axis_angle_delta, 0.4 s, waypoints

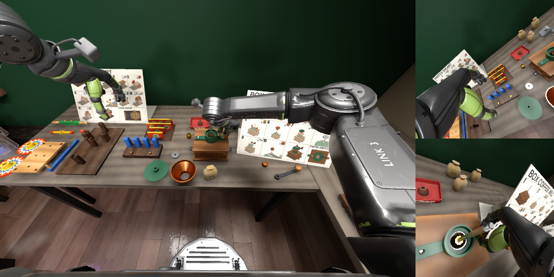R 551 -73 113, 0 0 -100, 74 -67 1, 15, tips 13 30 124, 23 62 125, 6 60 124, -10 40 61, -21 40 55. L 458 289 323, 0 0 -100, -100 2 0, 75, tips 15 -2 125, 24 -92 125, 7 -92 126, -10 -40 66, -21 -39 60. Base. Head 0 47. Camera 102 3 559, 69 0 -73, 0 -100 0

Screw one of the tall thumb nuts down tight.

right position: 0.1 0.0 0.1; rotation: -0.36 0.08 0.93 0.5; gripper: 2.0; thumb: 0.1 -0.4 0.0; index: 0.0 0.3 0.0; middle: -0.1 0.3 0.0; ring: 0.0 0.0 0.0; little: 0.0 0.0 0.1
left position: 0.0 0.0 0.0; gripper: 7.5; thumb: 0.0 0.0 0.0; middle: 0.0 -0.1 0.0; ring: 0.0 0.0 0.0; little: 0.0 0.0 0.0
base: 0.0 0.0 0.0
